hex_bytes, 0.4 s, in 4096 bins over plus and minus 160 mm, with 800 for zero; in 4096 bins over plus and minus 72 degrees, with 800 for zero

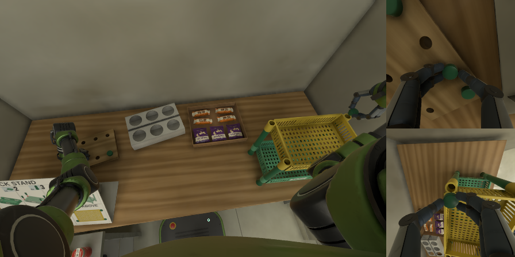R 647 563 412, -3 99 14, 23 14 -96, 21, tips 0 -21 145, 12 18 145, -12 17 146. L -589 890 318, 1 100 3, -38 3 -93, 26, tips 0 23 145, 12 -20 147, -12 -20 147. Base. Camera 931, 0 86 51, 100 0 0

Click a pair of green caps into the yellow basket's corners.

800800800800800800F4880080080080080080080080080080080980080280C7FFEDE8007CC7EF8008297EB8008287EB800800800
